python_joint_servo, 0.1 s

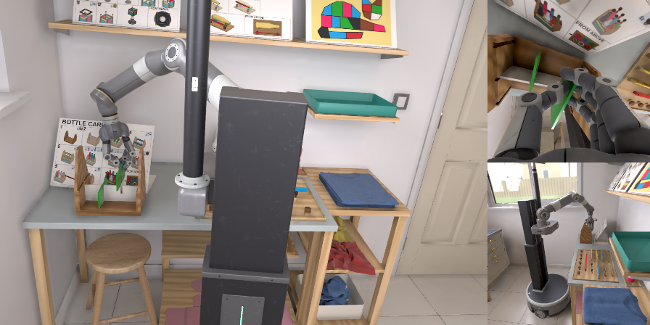R joints -41 63 24 66 -54 78 113, 482 507 167, 2 -19 -98, 42 -89 18, 0, tips 0 -9 175, 30 -6 171, 0 14 179, -30 5 176. Torso joints 845. Base. Camera -971 51 814, 92 -2 -38, 1 -100 9
arm.servo_j([-0.710, 1.094, 0.415, 1.148, -0.937, 1.365, 1.971])
arm.gripper.move(0.000)
arm.move_thumb(0.000, -0.009, 0.175)
arm.move_index(0.030, -0.006, 0.171)
arm.move_middle(0.000, 0.014, 0.179)
arm.move_ring(-0.030, 0.005, 0.176)
torso.move(0.845)
base.move(0.000, 0.000, 0.000)

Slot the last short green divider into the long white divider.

arm.servo_j([-0.729, 1.113, 0.404, 1.119, -0.953, 1.394, 1.939])
arm.move_thumb(0.000, 0.013, 0.163)
arm.move_index(0.030, -0.007, 0.170)
arm.move_middle(0.000, -0.014, 0.165)
arm.move_ring(-0.030, -0.006, 0.171)
